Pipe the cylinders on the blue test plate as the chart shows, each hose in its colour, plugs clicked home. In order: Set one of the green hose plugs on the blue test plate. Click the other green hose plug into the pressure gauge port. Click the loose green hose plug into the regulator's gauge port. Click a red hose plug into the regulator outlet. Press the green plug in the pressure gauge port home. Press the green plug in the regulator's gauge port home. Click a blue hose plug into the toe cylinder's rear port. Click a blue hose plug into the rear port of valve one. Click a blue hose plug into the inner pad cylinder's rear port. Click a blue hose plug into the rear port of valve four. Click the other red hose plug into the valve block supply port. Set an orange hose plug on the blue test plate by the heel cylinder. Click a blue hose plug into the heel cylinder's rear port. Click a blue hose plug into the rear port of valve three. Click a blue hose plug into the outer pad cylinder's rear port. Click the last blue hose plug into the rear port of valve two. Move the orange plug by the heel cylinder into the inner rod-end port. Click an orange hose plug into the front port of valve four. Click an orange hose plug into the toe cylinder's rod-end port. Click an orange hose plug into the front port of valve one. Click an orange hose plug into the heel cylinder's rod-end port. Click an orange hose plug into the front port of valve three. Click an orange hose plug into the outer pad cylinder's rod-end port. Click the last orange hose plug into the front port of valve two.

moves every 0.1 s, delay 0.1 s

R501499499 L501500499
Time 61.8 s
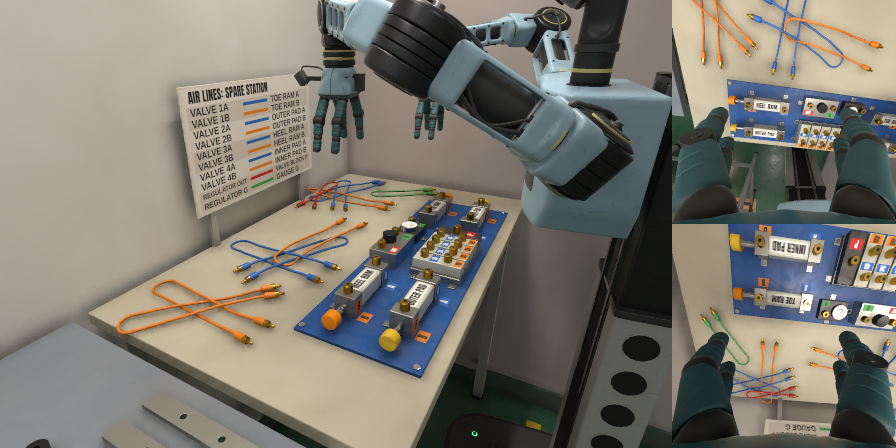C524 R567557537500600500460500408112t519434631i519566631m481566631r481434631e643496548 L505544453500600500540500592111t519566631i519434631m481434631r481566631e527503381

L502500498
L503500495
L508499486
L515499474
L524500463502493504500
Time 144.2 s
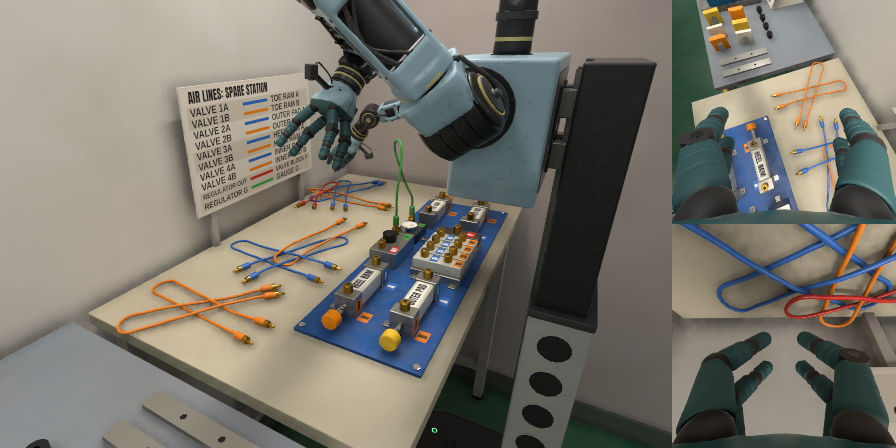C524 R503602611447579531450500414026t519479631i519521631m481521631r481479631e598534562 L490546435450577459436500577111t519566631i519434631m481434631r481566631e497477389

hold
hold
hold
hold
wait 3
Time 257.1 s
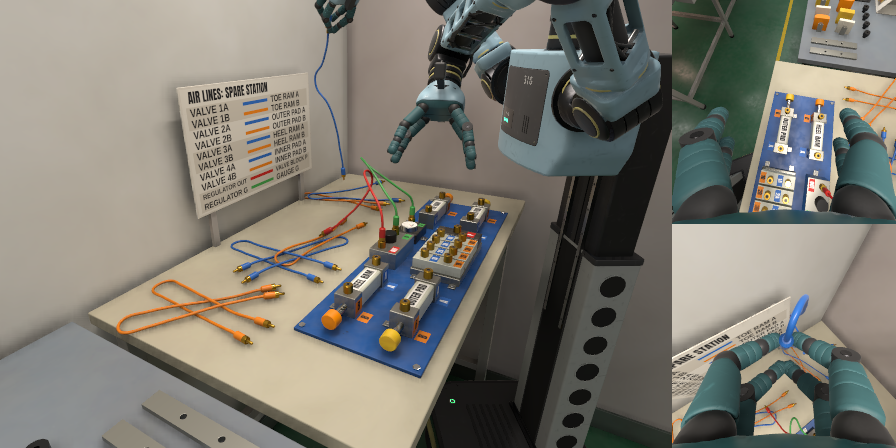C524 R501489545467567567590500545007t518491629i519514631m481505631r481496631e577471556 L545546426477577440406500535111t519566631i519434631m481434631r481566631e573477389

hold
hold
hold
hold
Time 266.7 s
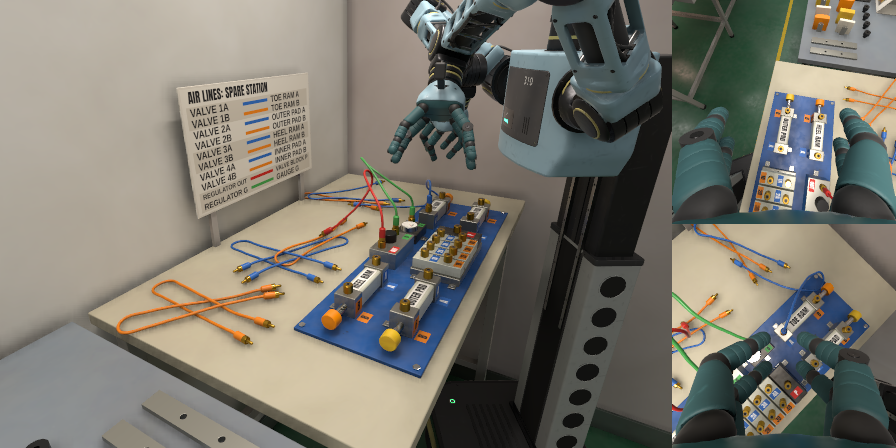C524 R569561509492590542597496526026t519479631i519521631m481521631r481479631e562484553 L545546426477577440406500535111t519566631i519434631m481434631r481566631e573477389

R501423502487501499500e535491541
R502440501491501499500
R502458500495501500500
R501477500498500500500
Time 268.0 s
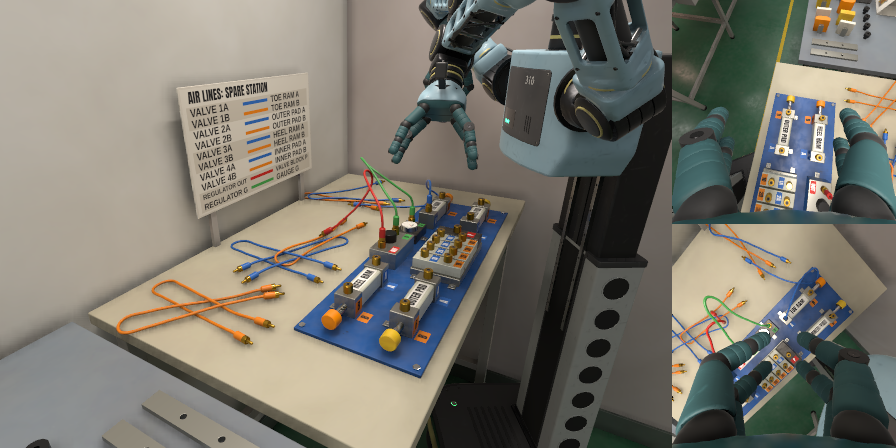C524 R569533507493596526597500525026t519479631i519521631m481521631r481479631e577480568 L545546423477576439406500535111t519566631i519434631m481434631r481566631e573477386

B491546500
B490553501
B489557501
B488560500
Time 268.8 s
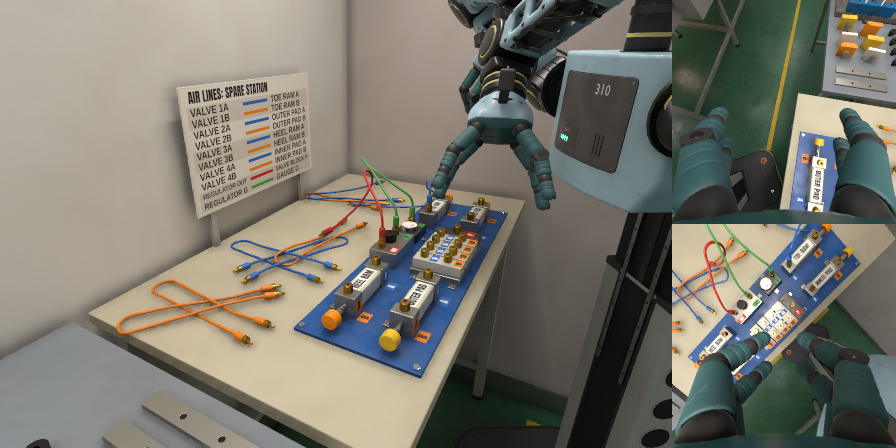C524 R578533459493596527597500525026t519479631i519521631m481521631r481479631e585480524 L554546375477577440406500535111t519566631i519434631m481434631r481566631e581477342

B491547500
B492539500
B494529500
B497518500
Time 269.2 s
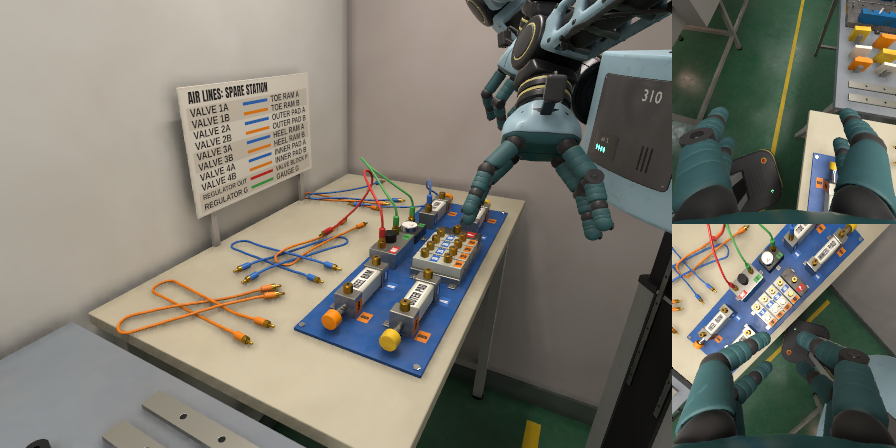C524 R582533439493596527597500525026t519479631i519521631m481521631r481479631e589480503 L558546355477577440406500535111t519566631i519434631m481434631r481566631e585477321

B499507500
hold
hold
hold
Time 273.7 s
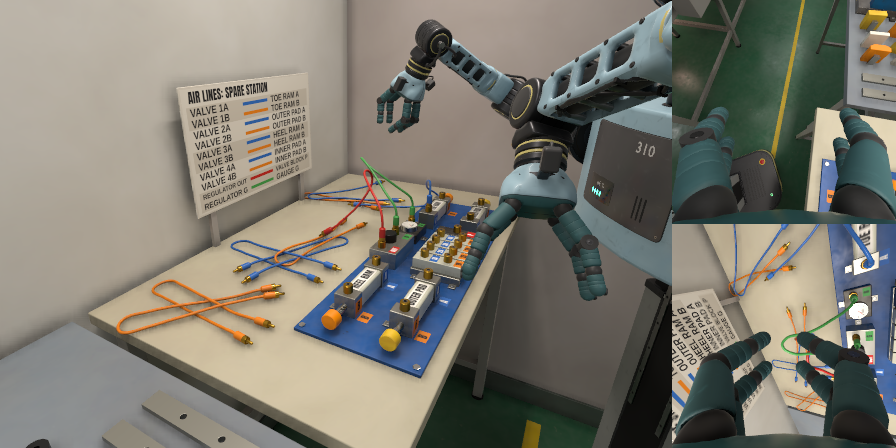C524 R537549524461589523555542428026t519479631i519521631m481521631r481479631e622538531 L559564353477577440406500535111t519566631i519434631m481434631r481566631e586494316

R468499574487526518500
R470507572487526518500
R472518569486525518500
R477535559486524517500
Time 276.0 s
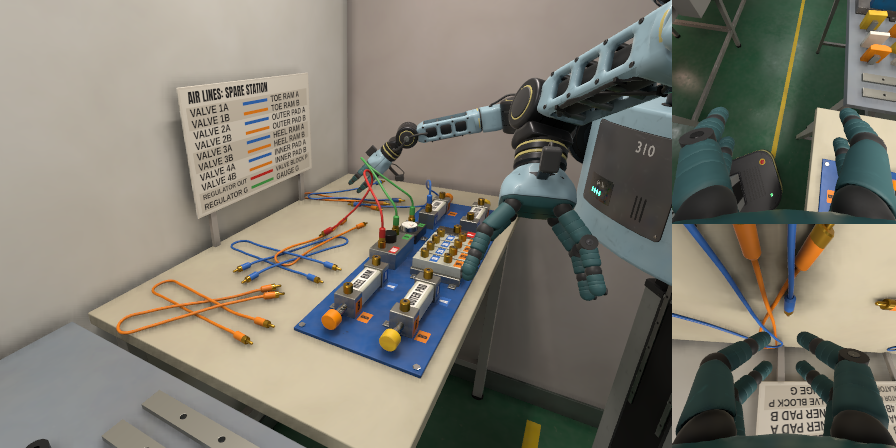C524 R520605566435573520471500404026t519479631i519521631m481521631r481479631e626546531 L559564353477577440406500535111t519566631i519434631m481434631r481566631e586494316

hold
hold
R499502499t500503500i500497500m500497500r500503500
R497507498500501500500t500507498i500489496m500488496r500512496
R493515497t500502500i500498500m500497500r500503500
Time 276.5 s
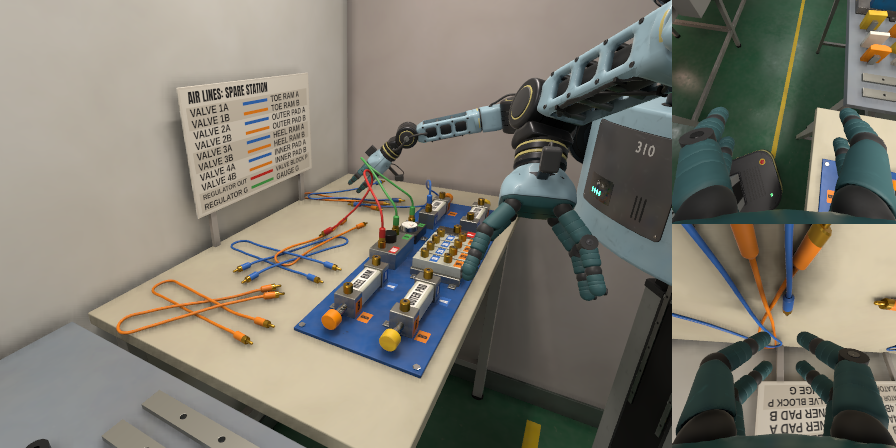C524 R520605566435573520471500404026t519479631i519521631m481521631r481479631e626546531 L559564353477577440406500535111t519566631i519434631m481434631r481566631e586494316

R490522496500502500500t500508497i500486495m500486495r500514495
R491525496500502500500t500498501i500503501m500502501r500498501
R494524497i500504502m500504502r500496502
R498518498i500507503
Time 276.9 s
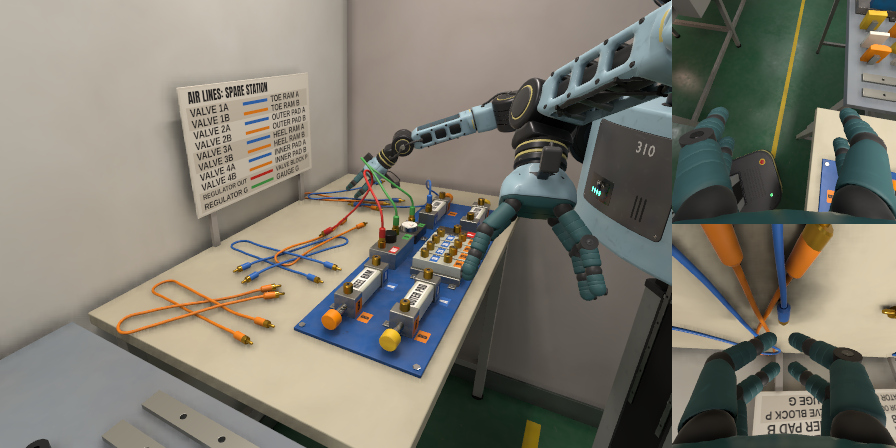C524 R517611566435573521469500405010t519486629i519511628m481511628r481489628e620544530 L558564353477577440406500535111t519566631i519434631m481434631r481566631e586494316

R501511498
R500505495m500502500e497502498
R499501491m500501500r500499500e499503499
R497500488e499502499
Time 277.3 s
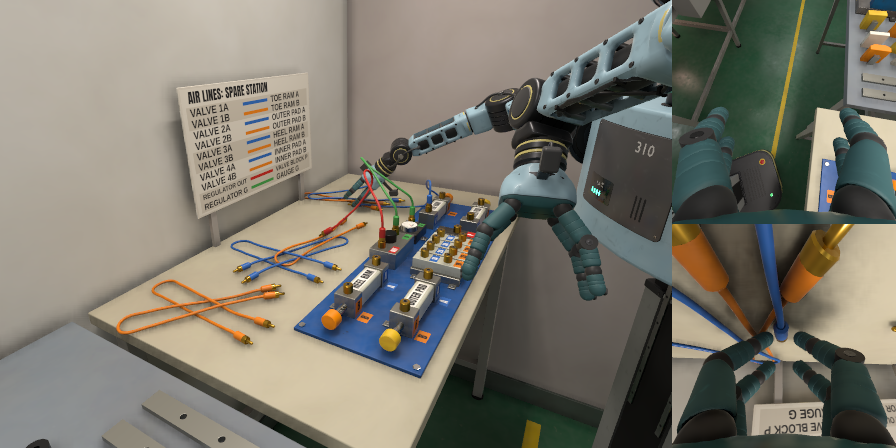C524 R516617565435573521468500405020t519482631i519518631m481518631r481482631e617544530 L559564353477577440406500535111t519566631i519434631m481434631r481566631e586494316

R497500487e499501499
R500501491
R503502495
R506502498
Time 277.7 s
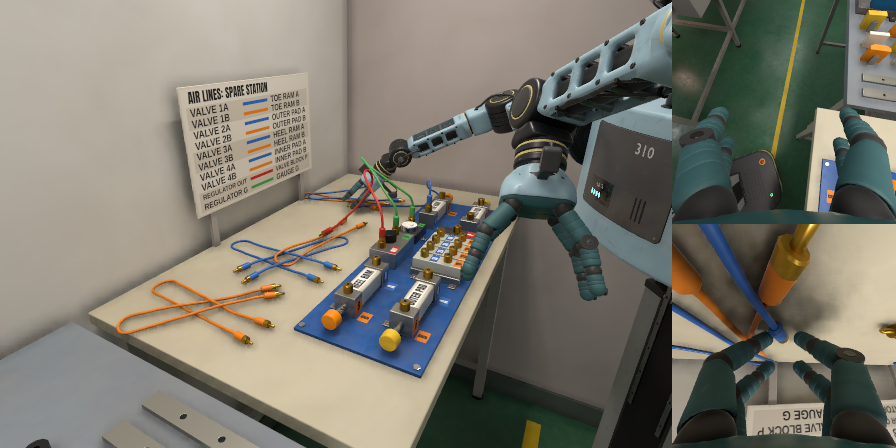C524 R515617562436573522468500405020t519481631i519518631m481518631r481482631e617544530 L559564353477577440406500535111t519566631i519434631m481434631r481566631e587495316

R507502499
hold
hold
R502500499
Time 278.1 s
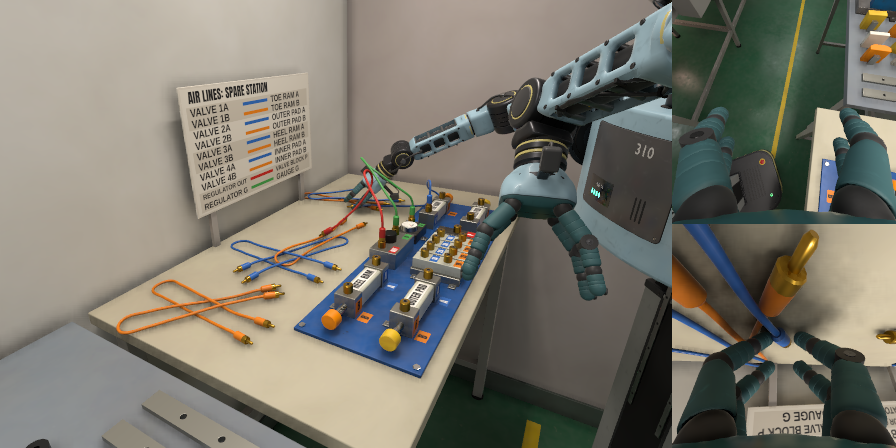C524 R516618561435573521468500405020t519481631i519518631m481518631r481482631e619545530 L559564353477577440406500535111t519566631i519434631m481434631r481566631e587495316

Rt499500501
Ri500501500
hold
R501501500t500505500i500495500m500495500r500505500
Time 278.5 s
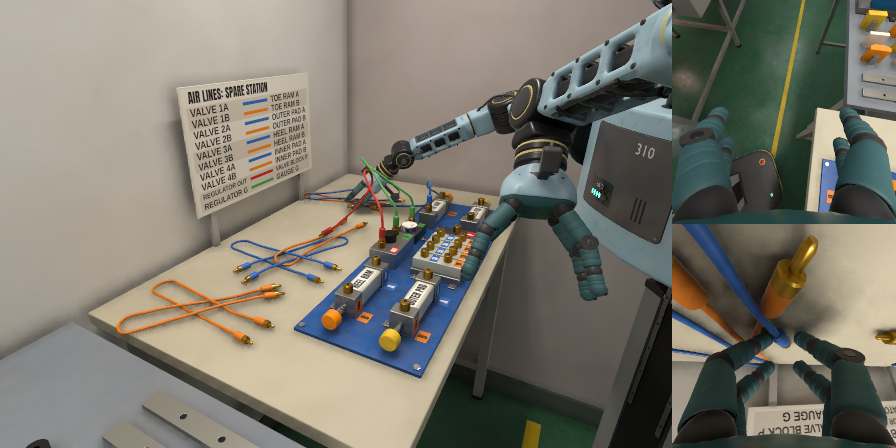C524 R517618561435573521468500405020t518481631i519518631m481518631r481482631e619545530 L559564353477577440406500535111t519566631i519434631m481434631r481566631e587495316

R502502501t500506500
R502503501m500495500r500505500
Rt501506500i500495500m500495500r500506500
Rt501500500i500499500m500495500r500505500
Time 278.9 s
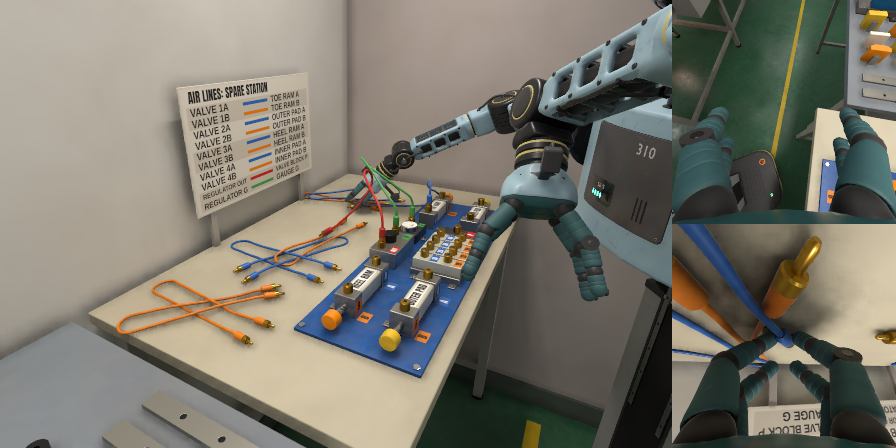C524 R517618561435573521469500405014t518486632i519516631m481514631r481486631e619545530 L559564353477577440406500535111t519566631i519434631m481434631r481566631e587495316

Rm500495500r500505500
R501504501m500495500r500506500
Rm500495500r500506500
Rt500507497i500490496m500491496r500509496
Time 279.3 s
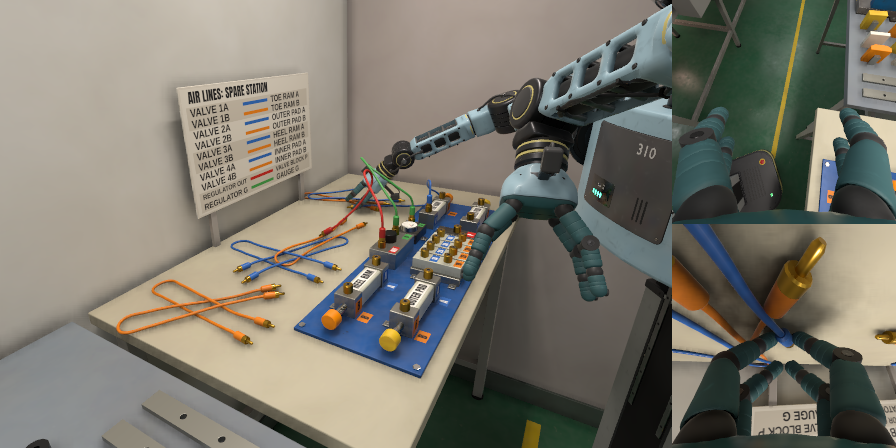C524 R517618561435573521469500405014t518486631i519516631m481508631r481492631e619545530 L559564353477577440406500535111t519566631i519434631m481434631r481566631e586495316

Rt500520490i500471485m500474483r500525483
R502502501t500530481i500457469m500462467r500538467
R502498502t500531480i500454464m500459462r500540462
R500487499500498498500t500529481i500454463m500460463
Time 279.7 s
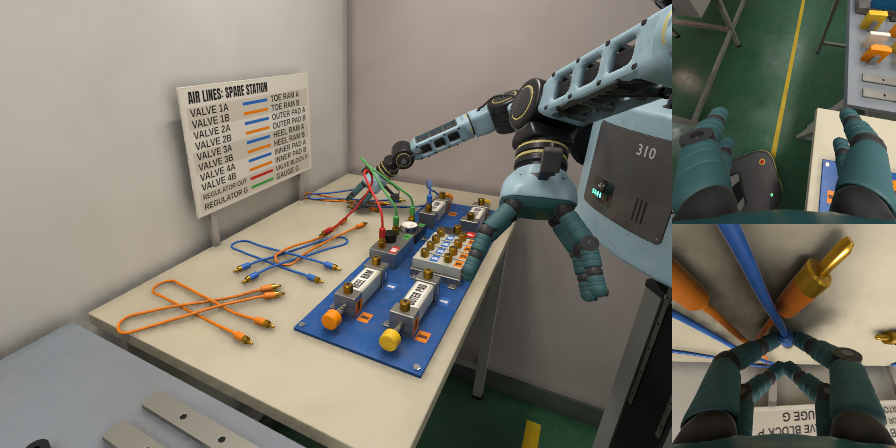C524 R516618561435573521469499405008t518491629i519515631m481505630r481496630e619545530 L559564353477577440406500535111t519566631i519434631m481434631r481566631e586495316

R497470493500493496500t500527482
R492454483499485492500t500526484i500456466m500463466r500537466
R488445472498476486500t500521489i500462475m500468475r500532475
R484444463498468481500t500524486i500459470m500465470r500535470
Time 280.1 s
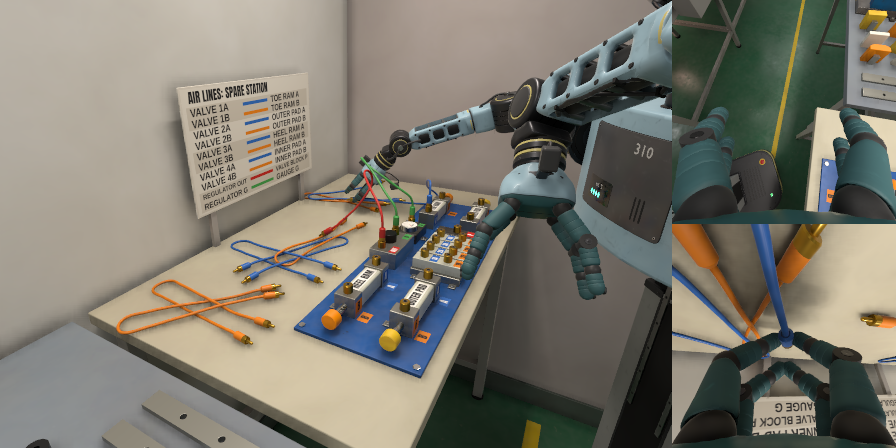C524 R515609559438577515477501403008t518491629i519515631m481505630r481496630e620545530 L559564353477576440406500535111t519566631i519434631m481434631r481566631e587495316

R481445457499462478500t500526484i500456466m500462466r500538466e453481491
R480448454501459477500t500528482i500454463m500461463r500539463 L500500499
R481451453503458477500
R482453452506457478500
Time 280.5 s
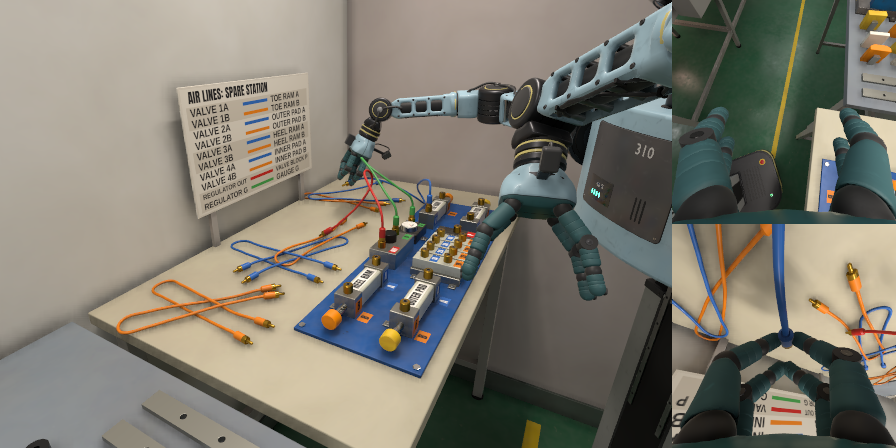C524 R510592546457590493519501402008t518491629i519515631m481505630r481496630e609539528 L558564353477576440406500535111t519566631i519434631m481434631r481566631e587495316

R484453452508456480500
R486453452510455484500
R488453452509454488500
R490452453508453492500
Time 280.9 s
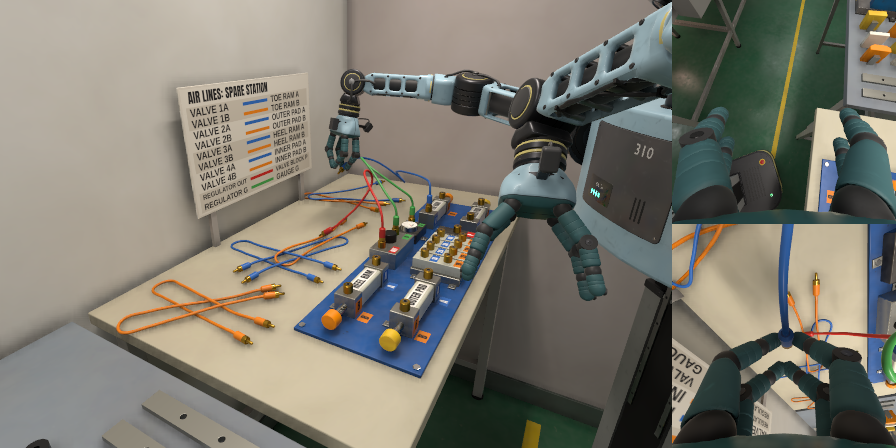C524 R504578531483598487564501423008t518491629i519515631m481505630r481496630e589531518 L558564353477576440406500535111t519566631i519434631m481434631r481566631e587495316

R492452453505453495500
R495452452503453498500
R498454449501453499500
R504459446500453500500e489479476
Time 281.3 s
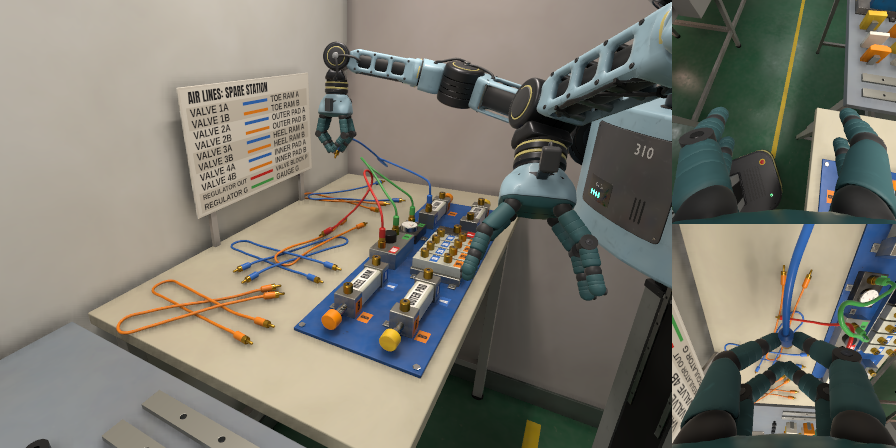C524 R502562516495599487594500466008t518491629i519515631m481505630r481496630e578525506 L558564353477576440406500535111t519566631i519434631m481434631r481566631e587495316

R511464441500454500500
R519472438502456500500
R528480435505458501500
R536488432509464503500
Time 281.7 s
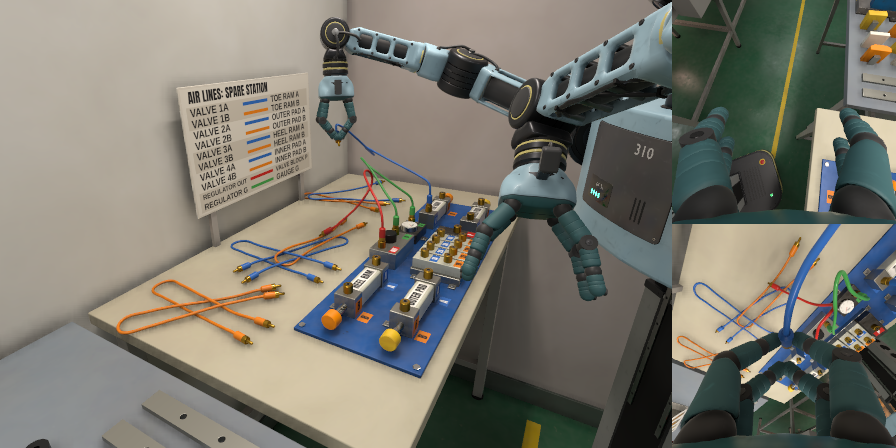C524 R505551497502599488598500518008t518491629i519515631m481505630r481496630e577518501 L558564353478577440406500535111t519566631i519434631m481434631r481566631e587495316

R543495430514471505500
R550500430519481508500t500527483i500454462
R556503432522490510500
R563505437524496513500e514481500
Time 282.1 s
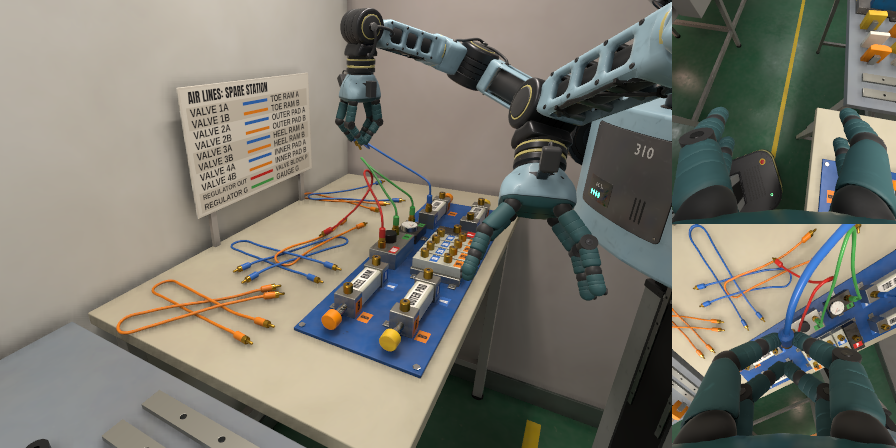C524 R518549475497600506588500548007t519491629i519514631m481505630r481496630e584514507 L558564353478577440406500535111t519566631i519434631m481434631r481566631e587495316

R569507445525499514500e511477493
R571517455525500515500e506476487
R569533464525500514500e500474477
R557553473525501514500e490474464
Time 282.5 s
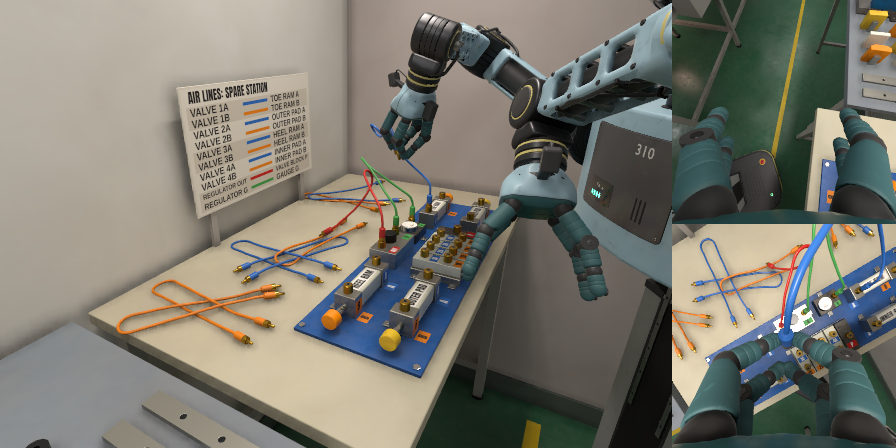C524 R539552458480592534587500550007t519491629i519514631m481505630r481496630e588507506 L559564353478577440406500535111t519566631i519434631m481434631r481566631e587495316

R542571482524501513500e475483451
R527582490521501512500e461498442
R516585495517500509500e455514439
R510576497512500507500
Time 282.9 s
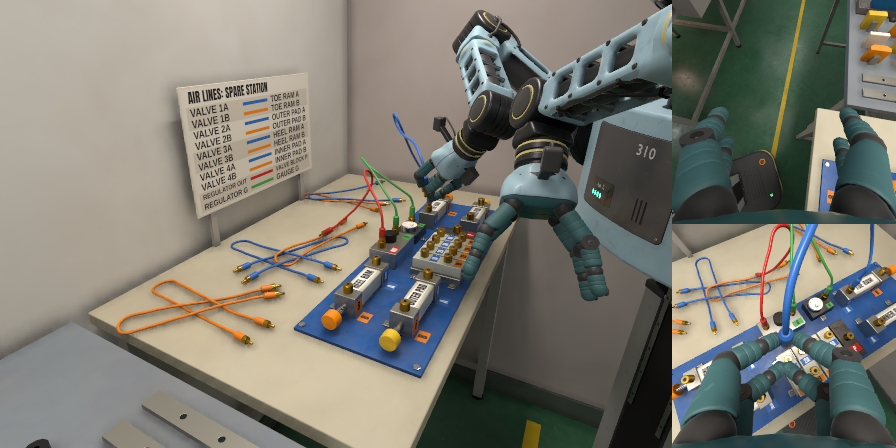C524 R552575453467575558587500549007t519491629i519514631m481505630r481496630e582501492 L559564353477577440406500535111t519566631i519434631m481434631r481566631e587495316

R507559499
R505539499
R504522500
R502511500
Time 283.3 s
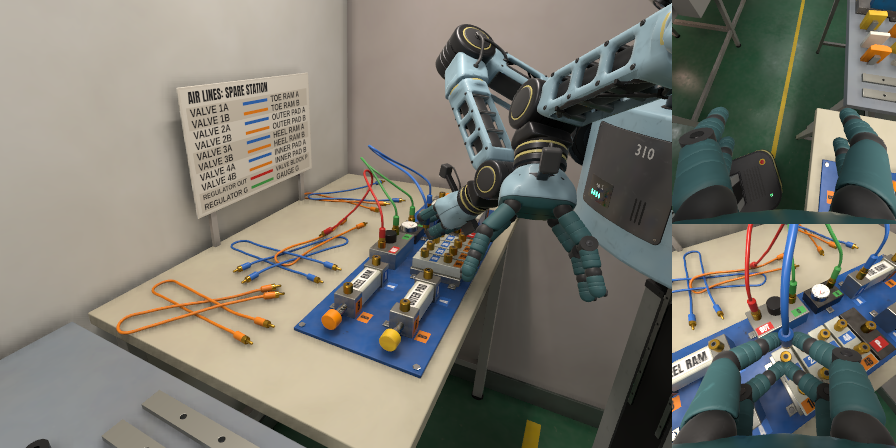C524 R553594452464568564587500549007t519491629i519514631m481505630r481496630e570508477 L558564353477577440406500535111t519566631i519434631m481434631r481566631e587495316

R501505500t500525486i500456465m500463467r500537467
Rt500520490i500461473m500468475r500532475
R501500500t500514494i500468481m500475483r500525483
Rt500511496i500474486m500480488r500519488
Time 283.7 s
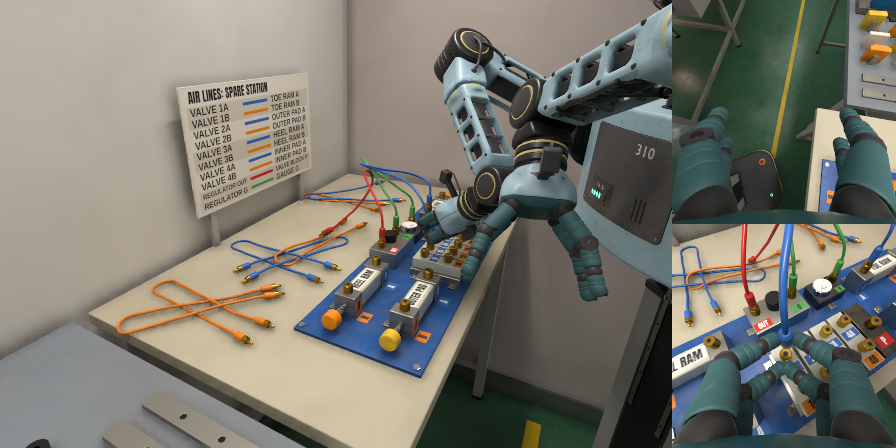C524 R553596452464568564587500549008t519490629i519514631m481505630r481496630e569510476 L558564353477577440406500535111t519566631i519434631m481434631r481566631e587495316

hold
Rr500520488
hold
R501500501
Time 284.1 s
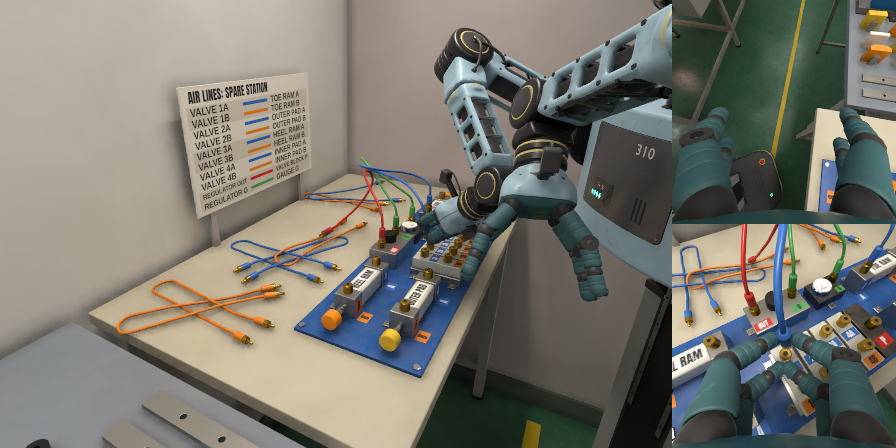C524 R554596452464568563587500549009t519489631i519514630m481505630r481495630e569510476 L558564353477577440406500535111t519566631i519434631m481434631r481566631e587495316

hold
hold
R501500501
hold
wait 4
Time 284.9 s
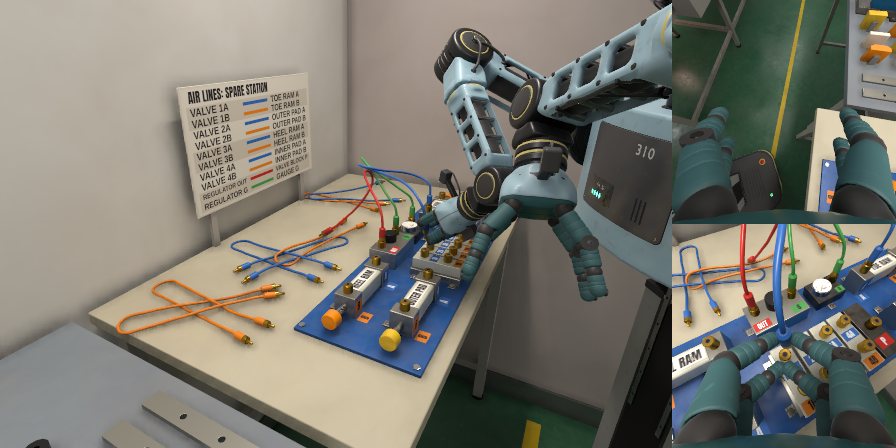C524 R554596452464568563587500549009t519489631i519514630m481505630r481495630e569510476 L558564353477577440406500535111t519566631i519434631m481434631r481566631e587495316

R501500500
R502502500500500501500
R502505499499500503500
R502509498497499506500
R502512498496499508500
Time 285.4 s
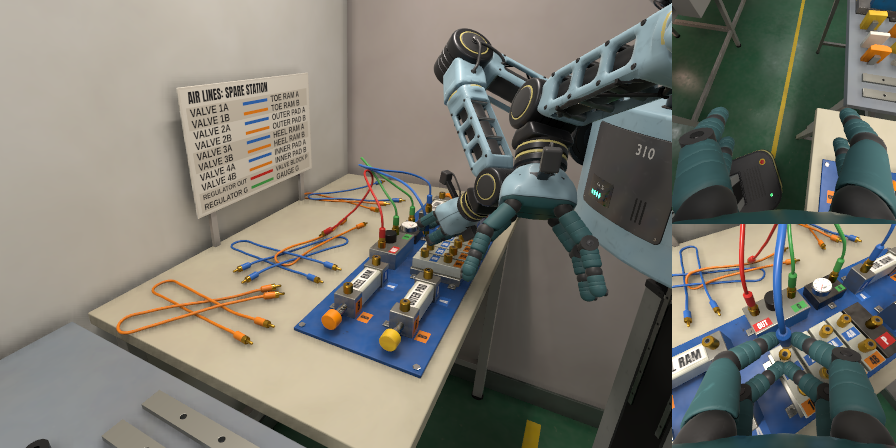C524 R554597452463568563587501549009t519489631i519514630m481505630r481495630e569510476 L558564353477577440406500535111t519566631i519434631m481434631r481566631e587495316

R502512498495500508500
R502510499496500506500
R501506499498500504500
hold
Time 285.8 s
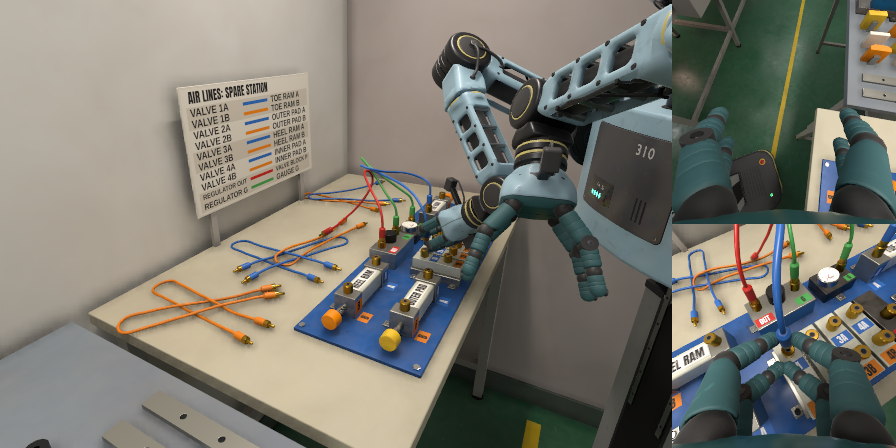C524 R554601452458568560586511549009t519489631i519514630m481505630r481495630e568512474 L558564353477577440406500535111t519566631i519434631m481434631r481566631e587495316

hold
Rt500514494i501475487
hold
hold
R502500501499500500500
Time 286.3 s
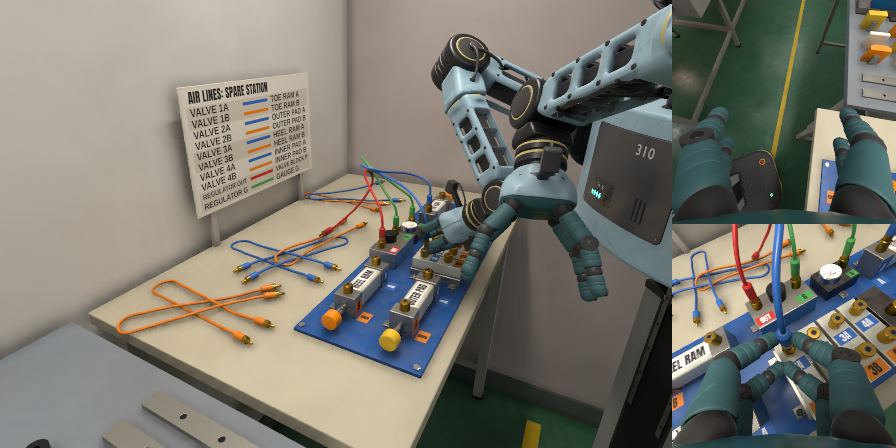C524 R554601451456567560586512549009t519489631i519514630m481505630r481495630e567512474 L558564353477577440406500535111t519566631i519434631m481434631r481566631e587495316

Ri501475487
Ri501475487
R501502500i501475487
R501503500i501475487
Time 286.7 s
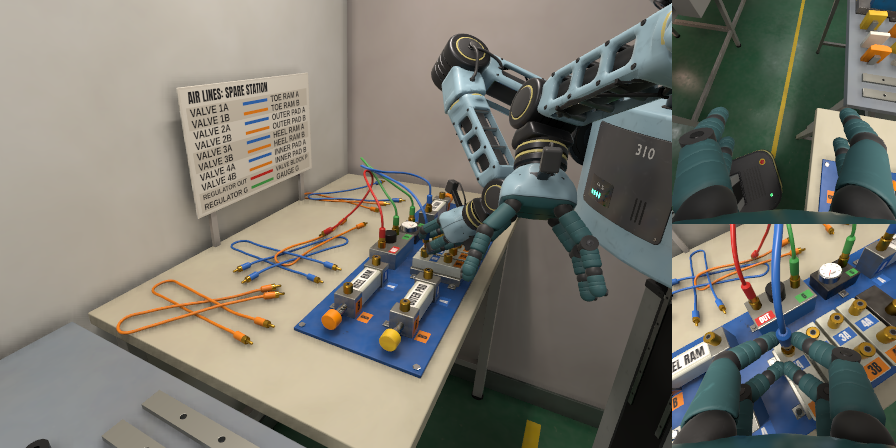C524 R554601452456568559586513549009t519489631i519514630m481505630r481495630e567512474 L558564353477577440406500535111t519566631i519434631m481434631r481566631e587495316

R501505500i501475487
R501505500i501475487
R501506500i502475487
Ri502475487
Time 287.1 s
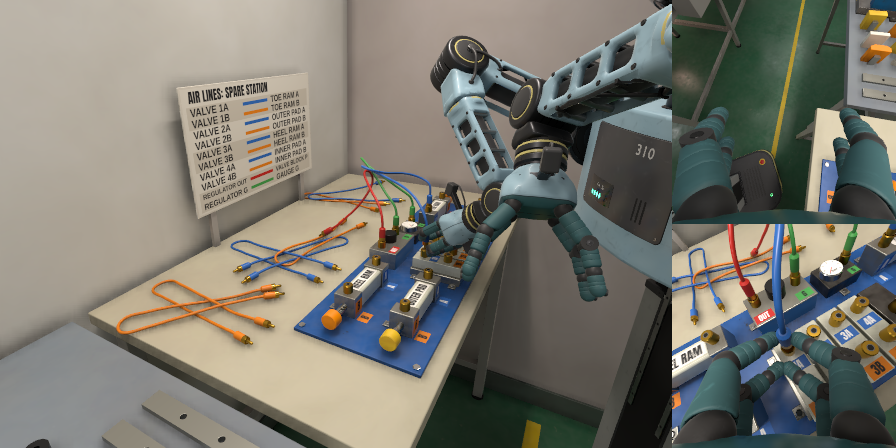C524 R554603451456568559586513549009t519489631i519514630m481505630r481495630e567513474 L558564353477577440406500535111t519566631i519434631m481434631r481566631e587495316

Rt499517492i502471483m500476484r500525484
Rt499520490i501467479m500472480r500529480
Rt499523487i501463474m500468475r500532475
Rt500526485i501460470m500465471r500536470
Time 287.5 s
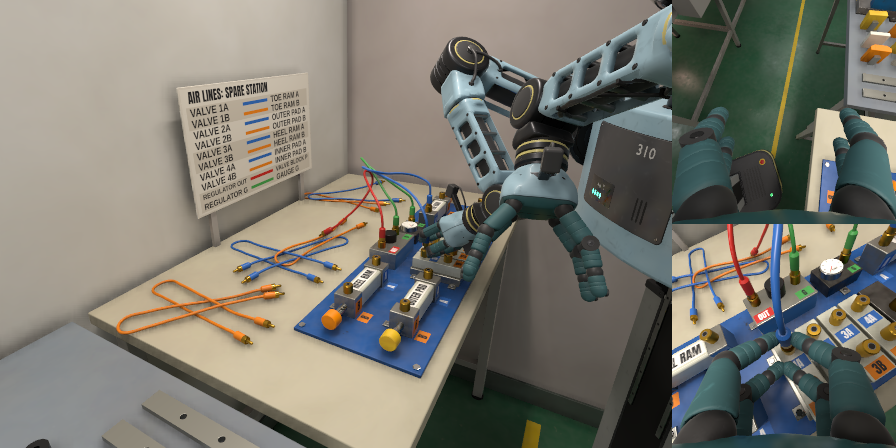C524 R554603451456568559586513549008t519489630i519513630m481505630r481495630e566514473 L559564353477577440406500535111t519566631i519434631m481434631r481566631e587495316

Rt500529482i501457465m500462466r500538465
R501502501t500530481i501456463m500461464r500539463
R501504501i501456463
R501505501i501456462
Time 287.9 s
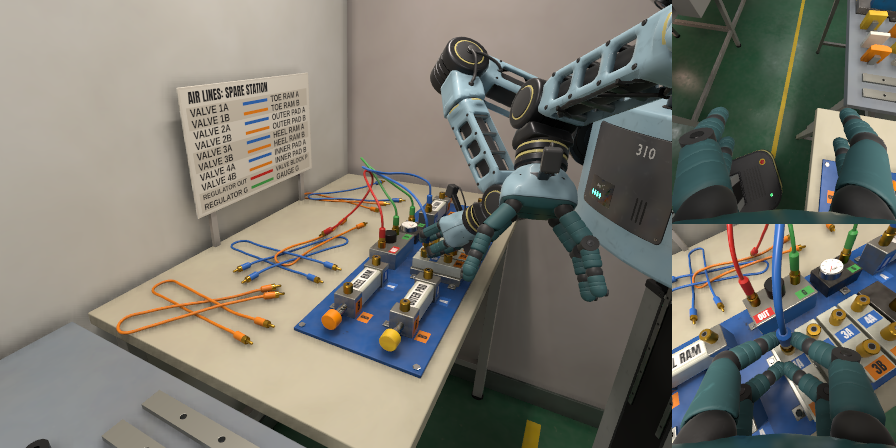C524 R554604451456568559586513549008t519489630i519513630m481505629r481496629e566514473 L559564353477577440406500535111t519566631i519434631m481434631r481566631e587495316

R501506501i501456463
hold
R501505501
hold
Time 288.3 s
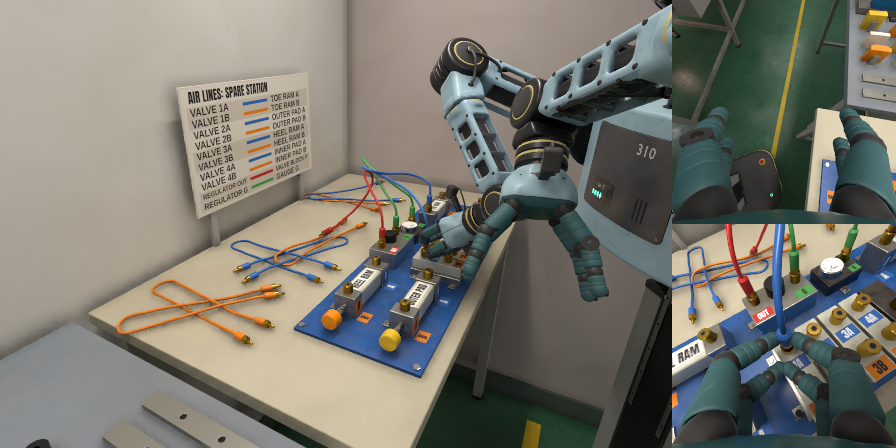C524 R554604451456568559586513549008t519490630i519513630m481504629r481495630e566514473 L559564353477577440406500535111t519566631i519434631m481434631r481566631e587495316

Rt500530479i500457465
hold
hold
R501503501t500525485i500462474m500467473r500534472
R501501501t500510496i500484493m500486492r500515492
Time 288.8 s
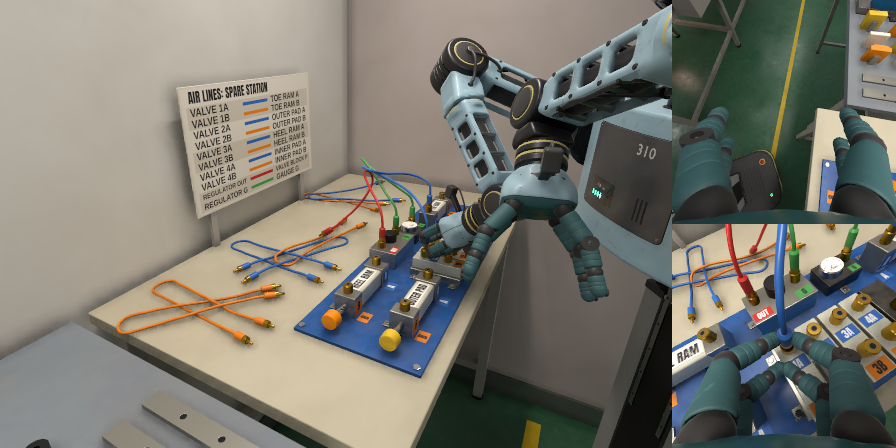C524 R554604451457568559586512549007t519490629i519514630m481504629r481495630e566514473 L559564353477577440406500535111t519566631i519434631m481434631r481566631e587495316

Rt500499500i500501500m500501500r500499500
Rt500497500i500503500m500503500r500497500
R501500501500501501500t500495500i500504500m500505500r500496500
R501500501500503500500t500493501i500505500m500513501r500491500
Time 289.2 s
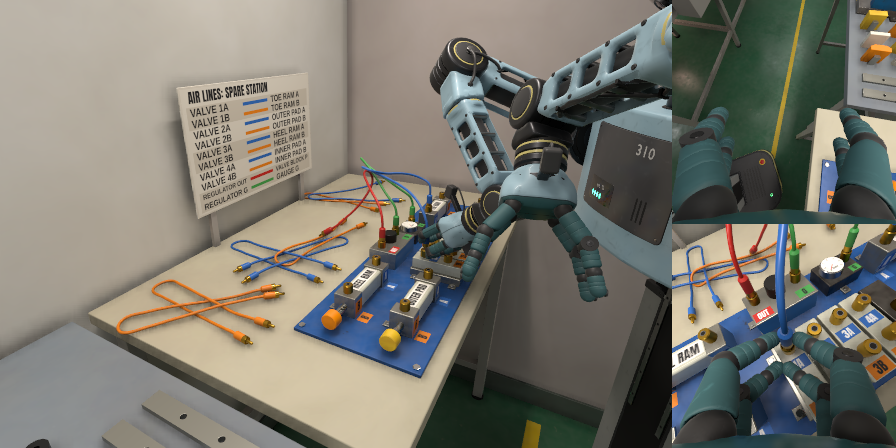C524 R554604451457568559586512549012t519488630i519516631m481505629r481492630e566514473 L558564353477577440406500535111t519566631i519434631m481434631r481566631e587495316

R501499500499506499500i500505500m500516502
R501499500499508497500t500497501i500501500m500518503r500493501
R501499500499511496500i500498500m500518503
R500499500498513495500m500517503r500497500
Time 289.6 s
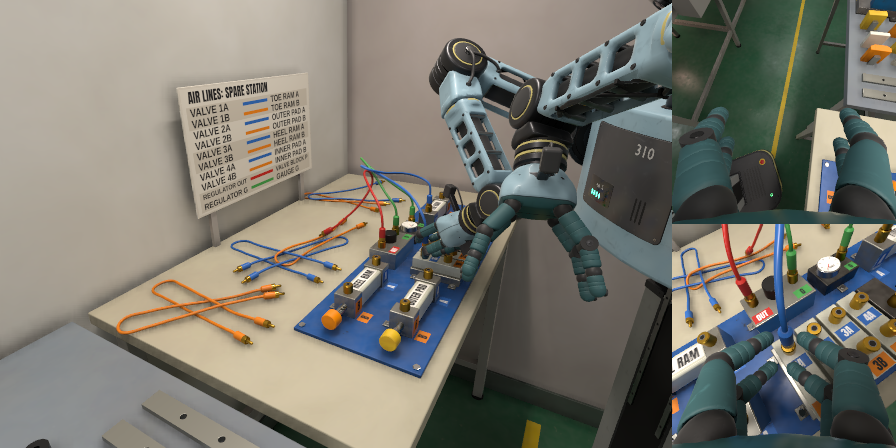C524 R553604451461569561589512544023t519482631i519521631m481512629r481484631e566514474 L558564353477577440406500535111t519566631i519434631m481434631r481566631e587495316

R499499500498515494500m500514502r500498500
R499498500497516494500m500513502
R500498500497516494500m500511502
R500498500497515495500m500508502
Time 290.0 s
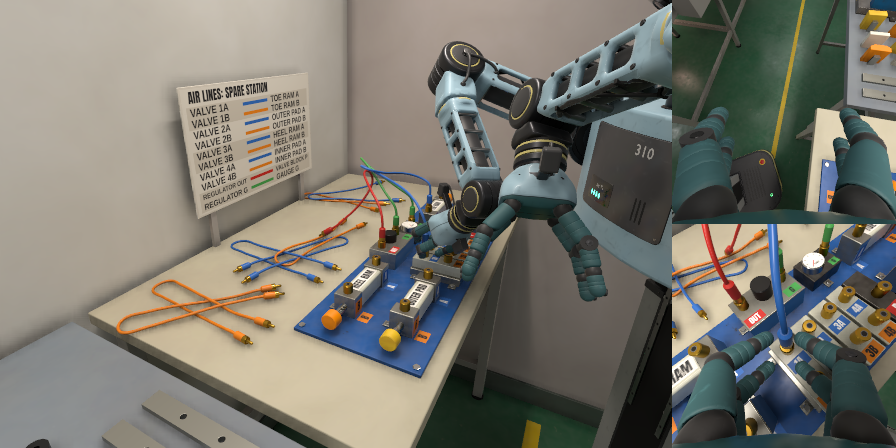C524 R553603451475573564595507529020t519482631i519518631m481522630r481482631e566516476 L558564353477577440406500535111t519566631i519434631m481434631r481566631e587495316

R499498500497514495500m500505502
R499498500497512496500m500503502
R499498500498509497500m500501501
R500498500499506498500m500499500
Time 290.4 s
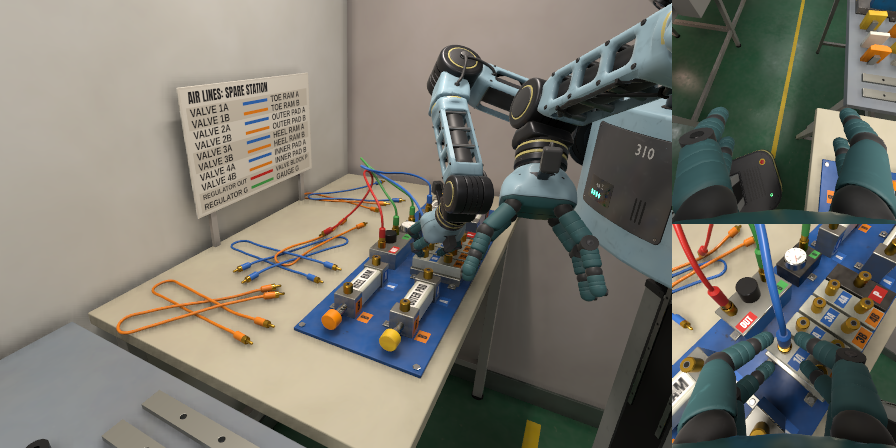C524 R553603451490576565599502513020t519482631i519518631m481526632r481482631e566517478 L558564353477577440406500535111t519566631i519434631m481434631r481566631e587495316

Rm500494499
Rm500492499
Rm500493499
R501500501
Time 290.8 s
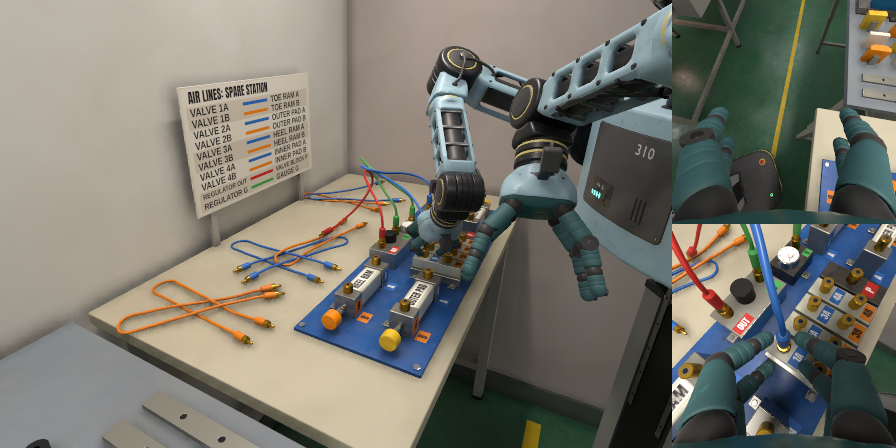C524 R552602451495576564600500508020t519482631i519518631m481523632r481482631e566518479 L558564353477577440406500535111t519566631i519434631m481434631r481566631e587495316

hold
hold
R501499501t500505500i500496500m500494499r500505500
R500499502
Ri500496500m500494500
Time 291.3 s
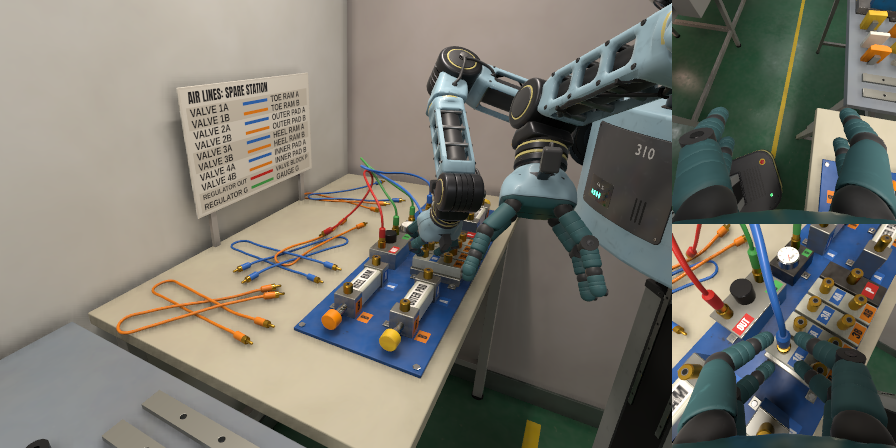C524 R552602452495576564600500508019t519483631i519518631m481518631r481482631e566518479 L558564353477577440406500535111t519566631i519434631m481434631r481566631e587495316

Rt500505500i500496500m500495500r500505500
Rt499500500i500501500m500496500r500505500
Rt500499500i500501500m500495500
Rm500495500r500505500
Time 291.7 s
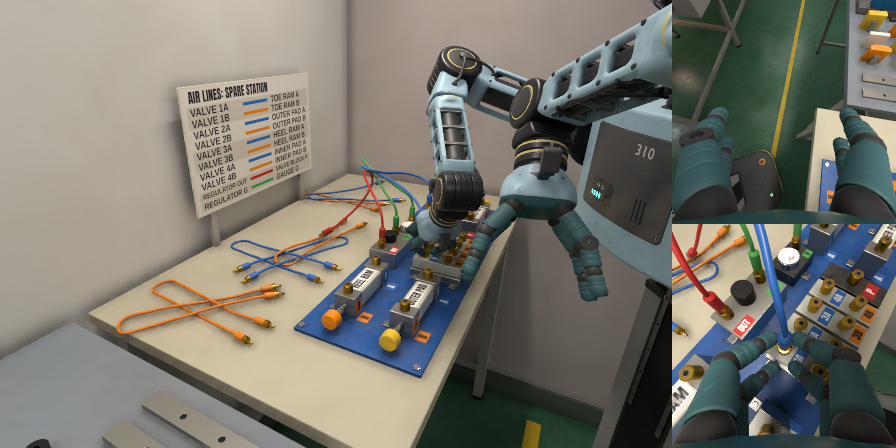C524 R552602452495576564600500508012t519487631i519515631m481512631r481488631e566518479 L558564353477577440406500535111t519566631i519434631m481434631r481566631e587495316

Rr500505500
Rm500495500
Rt500506498i500491497m500492497r500508497
Rt500519491i500472486m500474484r500525484
